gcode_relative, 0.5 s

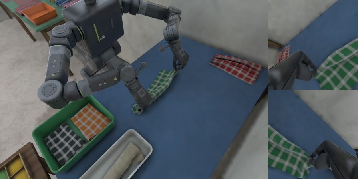R 480 -163 81, -19 0 -98, 98 0 -19, 0, tips 15 39 125, 16 53 126, 6 44 65, -10 42 57, -22 41 52. L 481 151 79, -19 0 -98, -98 0 19, 0, tips 13 -37 125, 17 -51 125, 6 -45 64, -10 -42 57, -22 -41 52. Base. Camera 778 -454 740, -48 39 -79, 74 66 -12

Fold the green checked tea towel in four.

T1 G91 G1 X30.8 Y0.7 Z-29.6 A0.2 B6.6 C-0.2 S0.0
T2 G91 G1 X31.3 Y-0.1 Z-29.1 A-0.1 B6.5 C-0.3 S0.0
